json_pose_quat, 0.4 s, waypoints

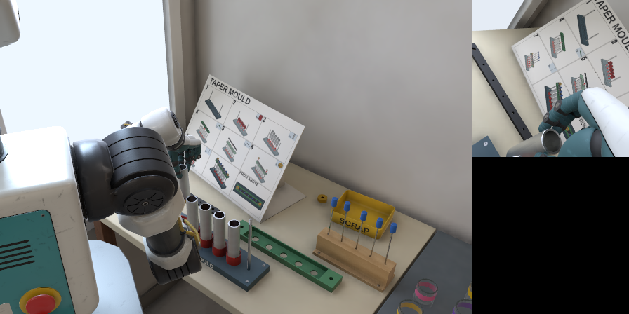R 495 -369 951, -5 -6 -100, 80 -60 -1, 21, tips 16 29 124, 25 64 126, 7 65 126, -10 43 56, -22 41 51. Base. Camera -556 -111 1729, 77 -30 -56, -36 -93 1
{"arm": {"position": [0.495, -0.369, 0.951], "rotation": [0.015, 0.893, 0.448, -0.036], "gripper": 0.021, "thumb": [0.016, 0.029, 0.124], "index": [0.025, 0.064, 0.126], "middle": [0.007, 0.065, 0.126], "ring": [-0.010, 0.043, 0.056], "little": [-0.022, 0.041, 0.051]}, "base": [0.000, 0.000, 0.000]}

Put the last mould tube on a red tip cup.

{"arm": {"position": [0.451, -0.340, 0.937], "rotation": [0.006, 0.906, 0.419, -0.056], "gripper": 0.006, "thumb": [0.018, 0.056, 0.114], "index": [0.022, 0.049, 0.121], "middle": [0.006, 0.049, 0.119], "little": [-0.021, 0.041, 0.051]}}
